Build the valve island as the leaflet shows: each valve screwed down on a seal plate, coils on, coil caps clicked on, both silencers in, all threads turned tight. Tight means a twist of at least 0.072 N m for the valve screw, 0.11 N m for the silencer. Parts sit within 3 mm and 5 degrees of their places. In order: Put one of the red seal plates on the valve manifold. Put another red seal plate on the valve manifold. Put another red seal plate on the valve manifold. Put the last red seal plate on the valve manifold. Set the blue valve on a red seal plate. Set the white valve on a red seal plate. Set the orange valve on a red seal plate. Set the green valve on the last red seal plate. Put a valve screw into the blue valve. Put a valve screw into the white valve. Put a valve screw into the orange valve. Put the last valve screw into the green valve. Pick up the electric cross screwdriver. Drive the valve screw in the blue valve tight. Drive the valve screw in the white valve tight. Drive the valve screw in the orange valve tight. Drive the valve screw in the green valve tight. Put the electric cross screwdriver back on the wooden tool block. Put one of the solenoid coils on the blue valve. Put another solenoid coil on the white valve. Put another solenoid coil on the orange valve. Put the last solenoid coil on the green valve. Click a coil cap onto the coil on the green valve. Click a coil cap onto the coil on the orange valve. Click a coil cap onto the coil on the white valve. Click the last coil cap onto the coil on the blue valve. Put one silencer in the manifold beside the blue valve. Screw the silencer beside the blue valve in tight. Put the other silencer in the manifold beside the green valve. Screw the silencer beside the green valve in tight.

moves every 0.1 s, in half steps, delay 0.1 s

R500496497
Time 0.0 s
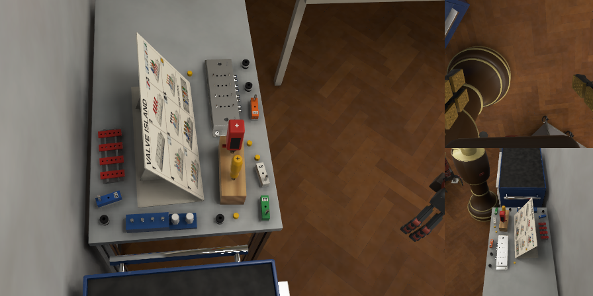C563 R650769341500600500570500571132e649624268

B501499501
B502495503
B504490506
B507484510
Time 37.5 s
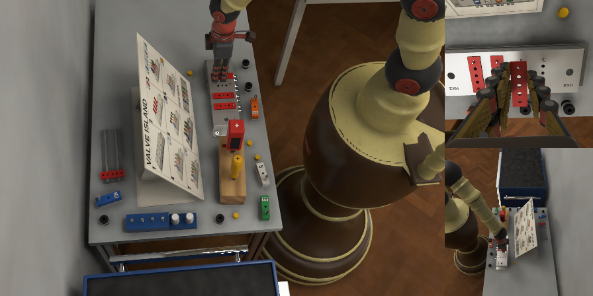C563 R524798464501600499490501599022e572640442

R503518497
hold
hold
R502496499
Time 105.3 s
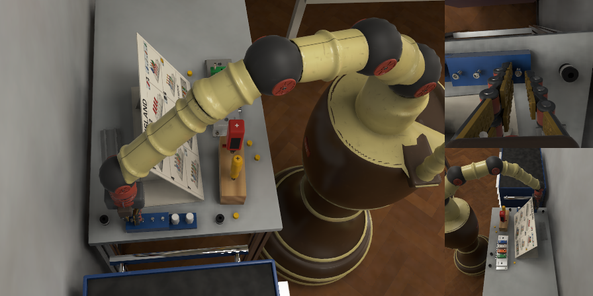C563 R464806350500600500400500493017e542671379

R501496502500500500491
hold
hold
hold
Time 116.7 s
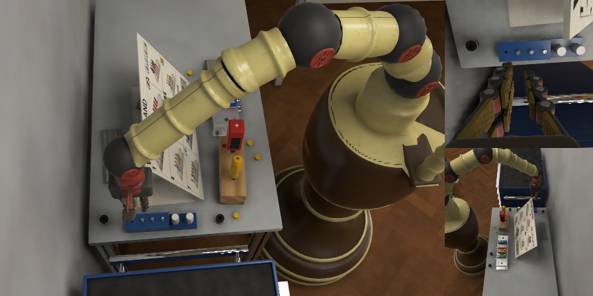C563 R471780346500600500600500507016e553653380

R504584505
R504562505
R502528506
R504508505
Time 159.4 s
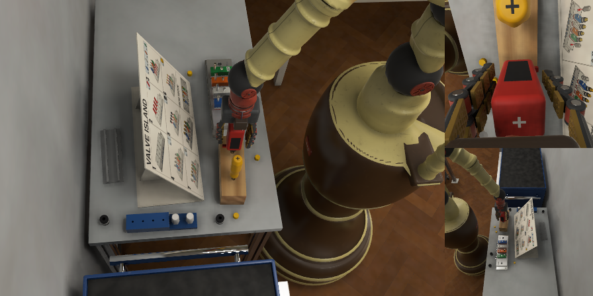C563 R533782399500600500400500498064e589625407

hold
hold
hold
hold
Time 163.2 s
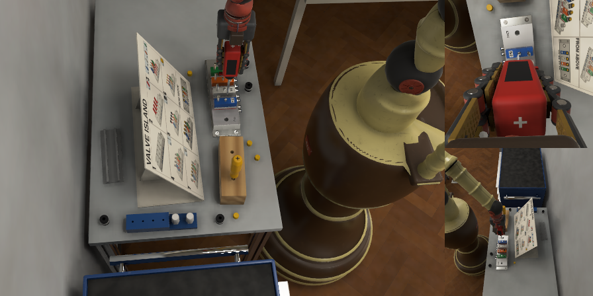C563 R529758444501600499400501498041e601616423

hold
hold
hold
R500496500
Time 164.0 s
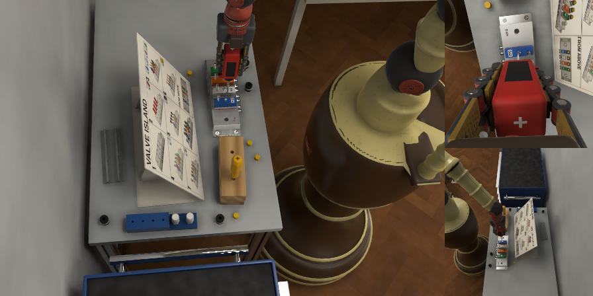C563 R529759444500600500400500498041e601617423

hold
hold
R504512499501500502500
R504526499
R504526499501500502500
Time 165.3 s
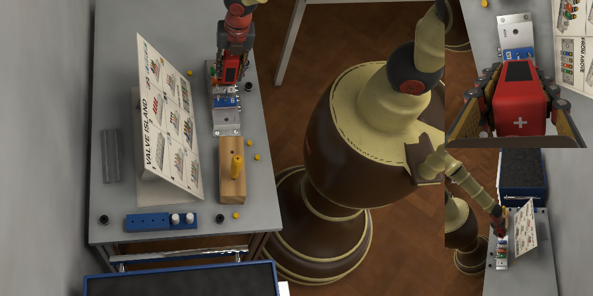C563 R529765444499600500400499498041e597619424

hold
R504506499
hold
hold
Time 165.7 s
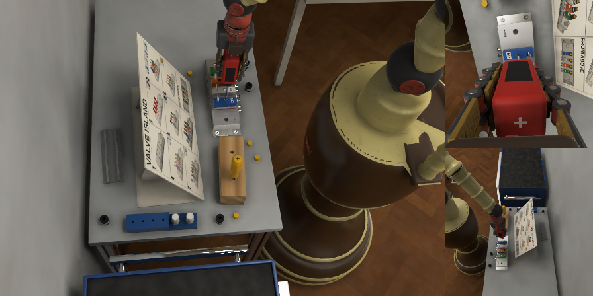C563 R529765444499600500400499498041e597619424

hold
hold
hold
R504506502
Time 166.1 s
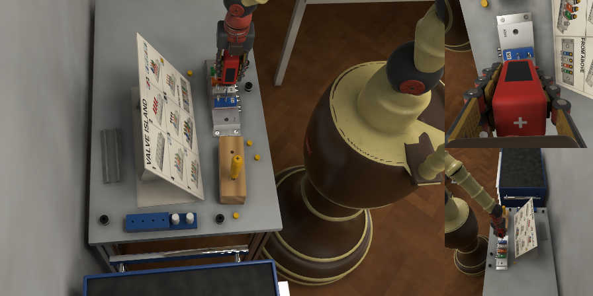C563 R529765444499600500400499498041e597619424

hold
hold
hold
R504506499
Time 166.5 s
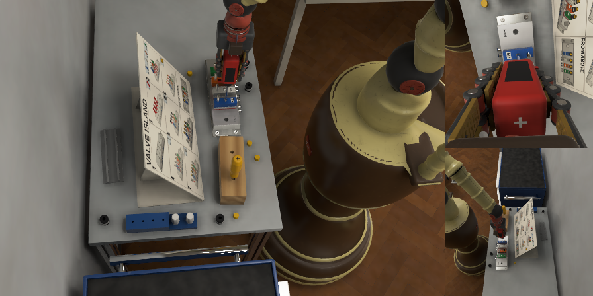C563 R529766444499600500400499498041e597619424

hold
hold
hold
hold
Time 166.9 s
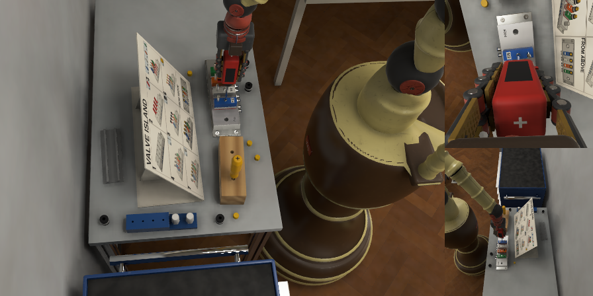C563 R529766444499600500400499498041e597619424

hold
hold
hold
R503506500
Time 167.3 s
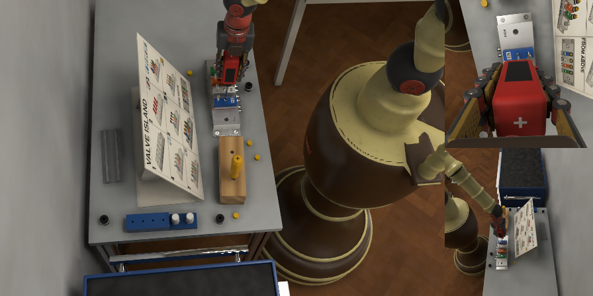C563 R529766444499600500400499498041e597619424

hold
hold
hold
hold
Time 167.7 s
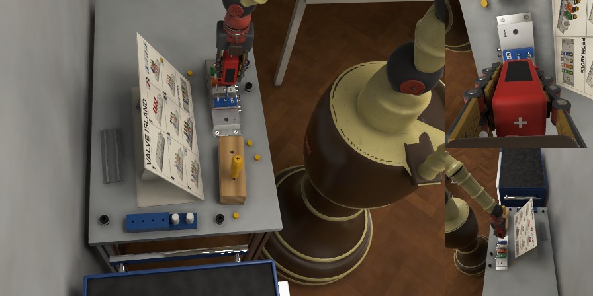C563 R529766444500600500400500498041e596619424

R506506501
hold
hold
hold
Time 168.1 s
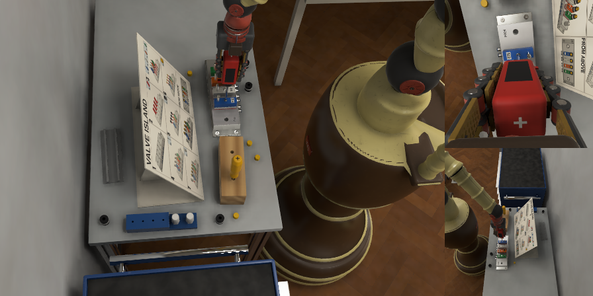C563 R529766444499600500400499498041e597619424

hold
hold
hold
R503506500
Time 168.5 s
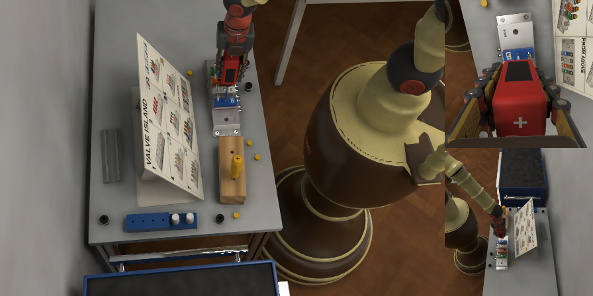C563 R529766444499600500400499498041e597619424

hold
hold
hold
hold
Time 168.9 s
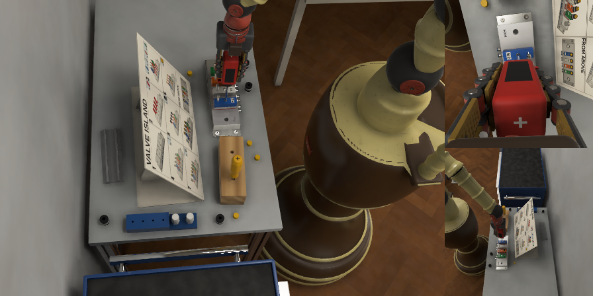C563 R529766444500600500400500498041e596619424

R506506501
hold
hold
hold
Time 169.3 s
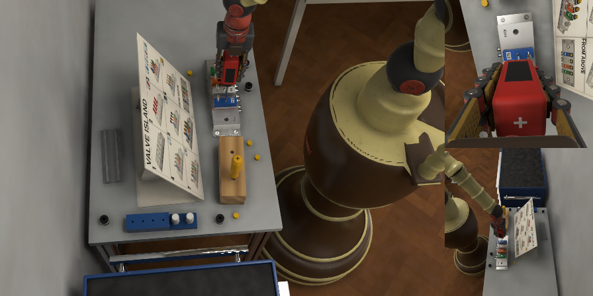C563 R529766444499600500400499497041e596619424

hold
hold
R504508499
hold
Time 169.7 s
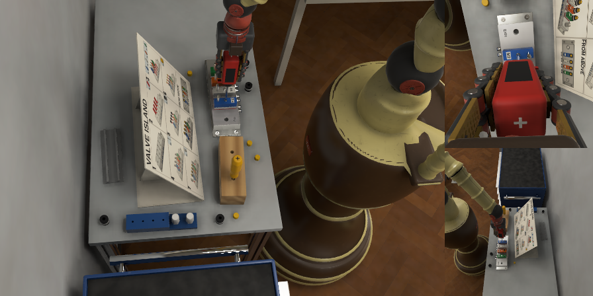C563 R529766444499600500400499496041e596619424

hold
hold
R504494499
R504478502
R503450513
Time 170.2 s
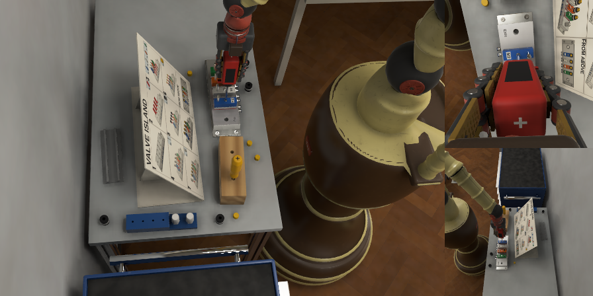C563 R529766444499600500400499496041e597619424

R503426529
R503438544500502500500
R501480551500500497500
R494508536
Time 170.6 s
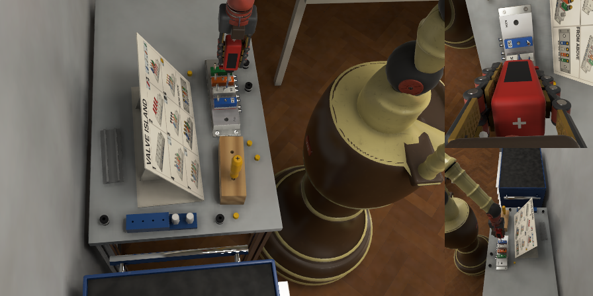C563 R529756452499600500400499498041e601616426

R496518514
R503512500
hold
hold
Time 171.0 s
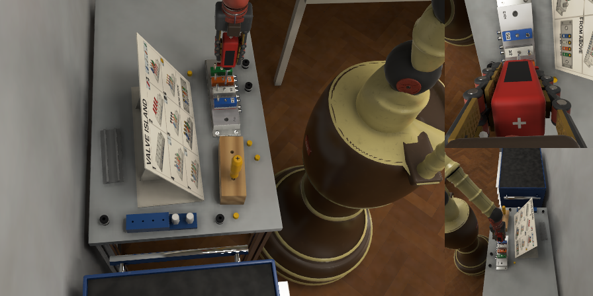C563 R528760454500600500400500498041e599617427

hold
hold
hold
R497512500
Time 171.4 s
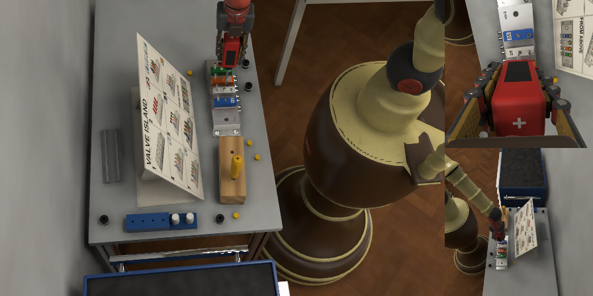C563 R528760454500600501400500498041e599617427

R497524500
R499524498
R500514500
R503508500
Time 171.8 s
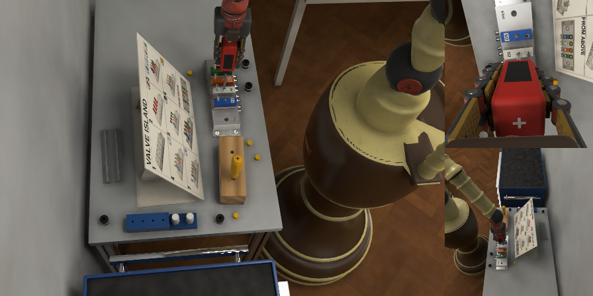C563 R527764454500600500400500498041e596619428

R504504499
R502504499
R502504499
hold
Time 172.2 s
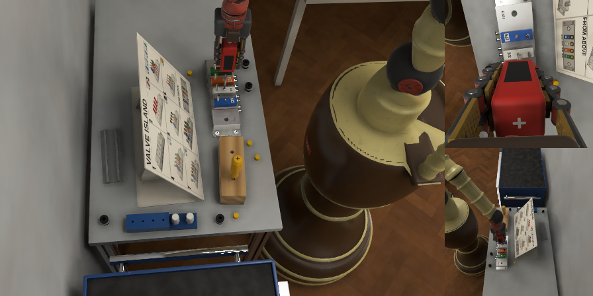C563 R527765454501600500400501498041e595620428

hold
R503504500
R503506500
hold
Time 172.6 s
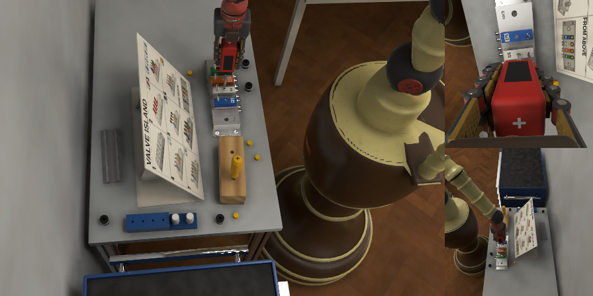C563 R527765454501600500400501498041e594620429

hold
hold
hold
hold
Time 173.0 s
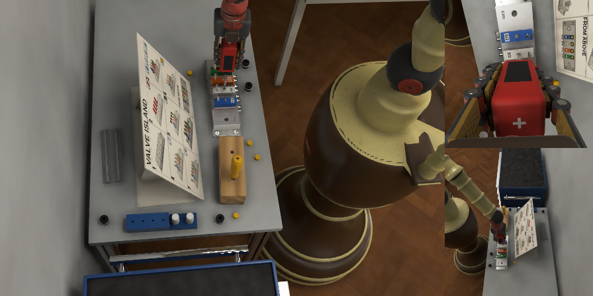C563 R527765454501600500400501498041e594620429

hold
hold
hold
hold
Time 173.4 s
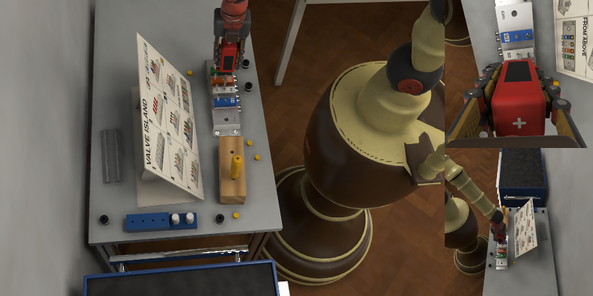C563 R527765454501600500400501498041e594620429

R503506500
hold
hold
hold
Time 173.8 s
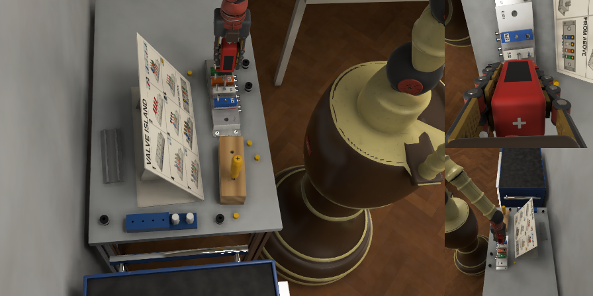C563 R527765454501600500400501498041e594620429

hold
hold
hold
hold
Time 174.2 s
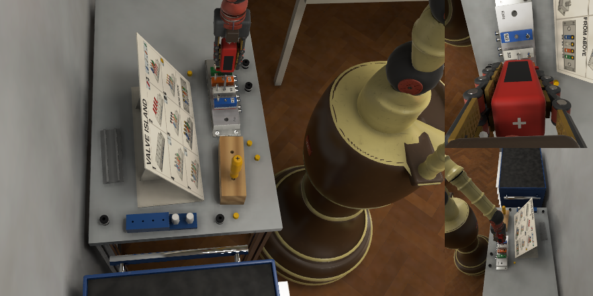C563 R527766454501600500400501498041e594620429

hold
hold
R503506500
hold
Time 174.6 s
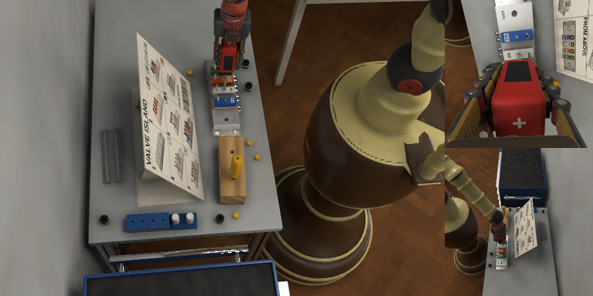C563 R527766454501600500400501498041e594620429

hold
hold
hold
hold
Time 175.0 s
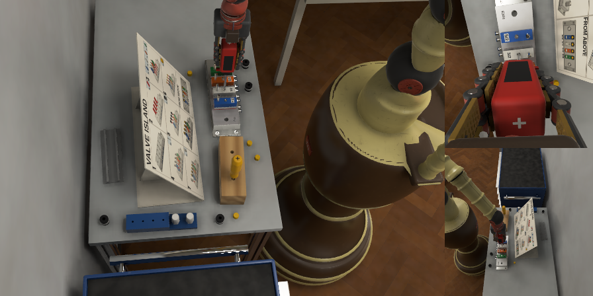C563 R527766454501600500400501498041e594620429

hold
hold
hold
hold
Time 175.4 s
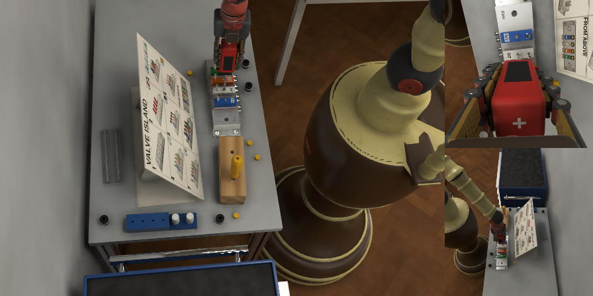C563 R527766454501600500400501498041e594620429

hold
hold
R502506499
hold
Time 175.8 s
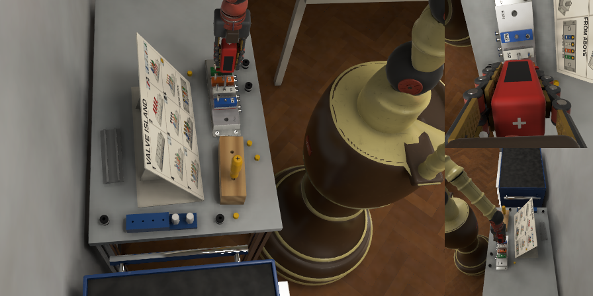C563 R527766454501600500400501498042e594620429

R504504499
hold
hold
hold
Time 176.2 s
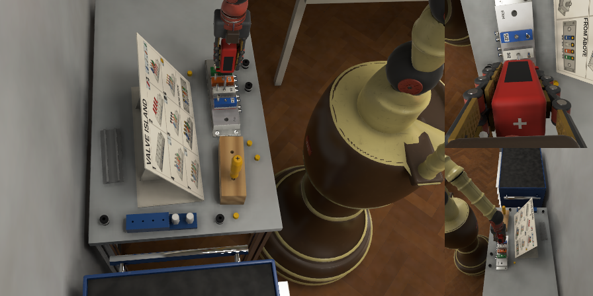C563 R527766454500600500400500497041e594620429

hold
hold
hold
hold
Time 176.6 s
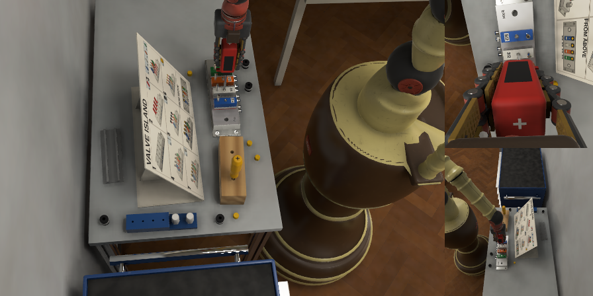C563 R528766454500600500400500496041e594620429

hold
hold
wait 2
R503486500
R502468506
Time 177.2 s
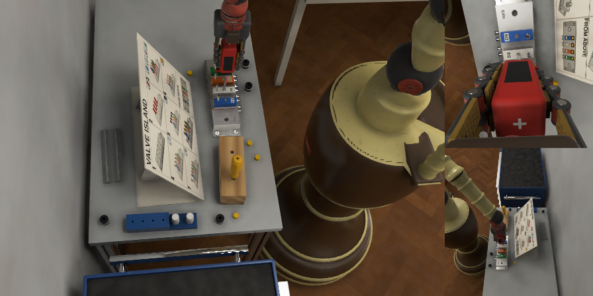C563 R527766454501600501400501496041e594620428

R500446531
R497428557
R502460547
R500502526500500500500
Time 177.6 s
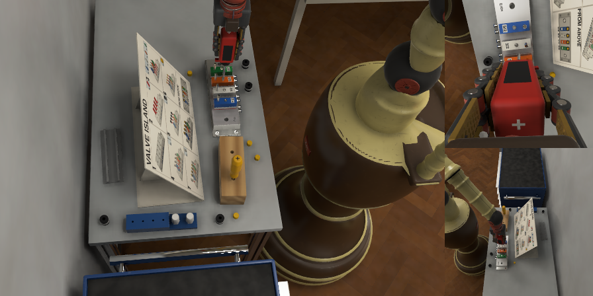C563 R527758460500600500400500498041e598618429

R498514507
hold
R503494497500500500500
R506492498
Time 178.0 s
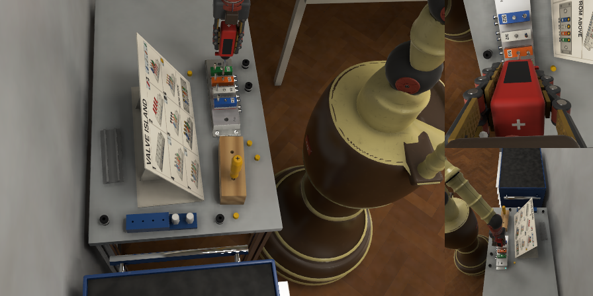C563 R526760464500600500400500498041e596619431

R504496499
R503510500503500500500
R502524499506500501500
R503522497
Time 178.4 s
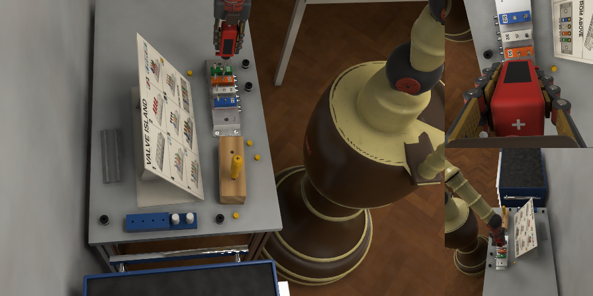C563 R527762464500600501400500498041e595620432

R503512497
R504506499500500500500
R504504499
R502502499
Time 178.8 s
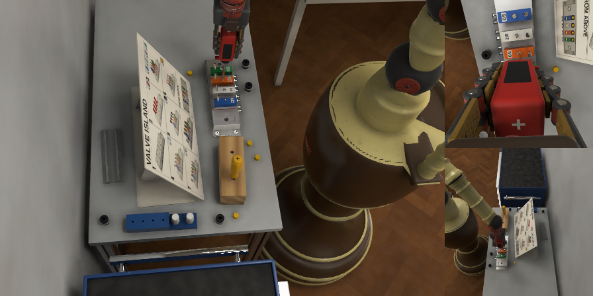C563 R527765464500600502400500498041e594621432

hold
hold
R503504497
hold
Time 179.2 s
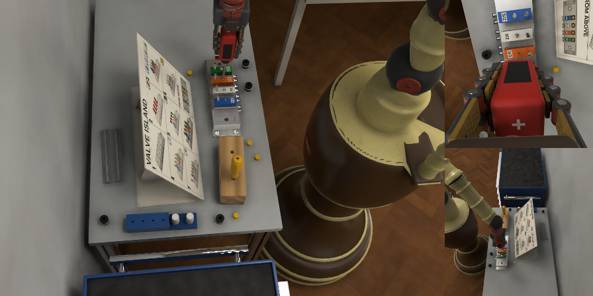C563 R527765464501600502400501498041e593621432

hold
hold
R503504500
hold
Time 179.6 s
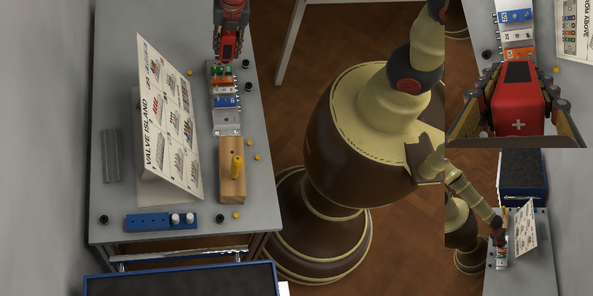C563 R527765464501600502400501498041e593621432

hold
R503504497
R503506497
hold
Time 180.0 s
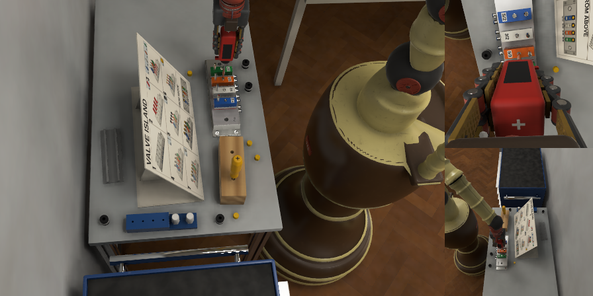C563 R527765464501600502400501498041e593621432

hold
hold
hold
hold
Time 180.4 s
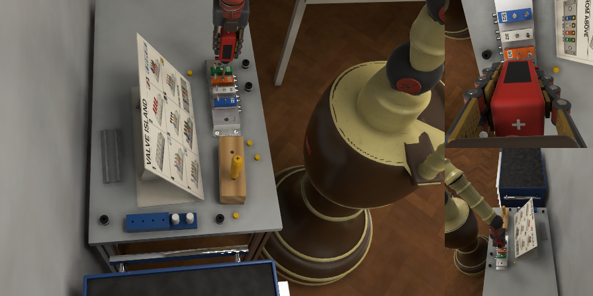C563 R527765464501600502400501498041e593621432

hold
hold
hold
hold
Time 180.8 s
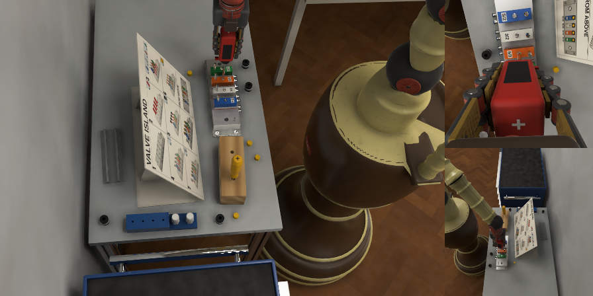C563 R527765464501600502400501498041e593621432

hold
R504506499
hold
hold
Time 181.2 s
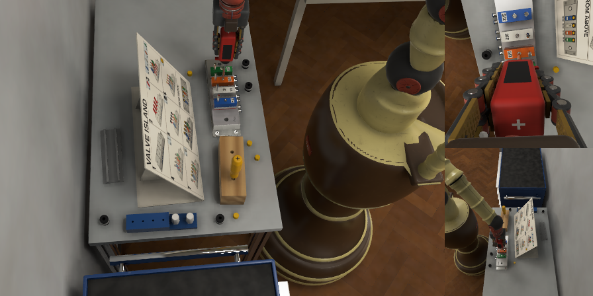C563 R527765464501600502400501498041e593621432

hold
hold
hold
hold
